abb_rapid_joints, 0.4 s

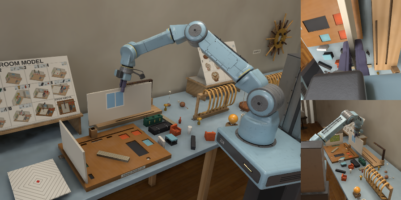R joints 61 56 34 70 -34 66 -69, 558 -422 227, 22 13 -97, 32 -95 -5, 7. Torso joints 586. Base. Camera 794 752 702, -29 -87 -40, -96 29 7
MoveAbsJ [61.2,55.7,34.0,69.7,-34.2,65.6,-69.1], vmax, fine, tool0;
g_MoveTo 7.2;
Set_torso [586.4];
Set_base [0.0,0.0,0.0];

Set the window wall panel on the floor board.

MoveAbsJ [50.2,60.3,32.1,59.4,-34.9,70.8,-65.1], vmax, fine, tool0;
g_MoveTo 0.0;
Set_base [-0.2,-0.1,0.0];
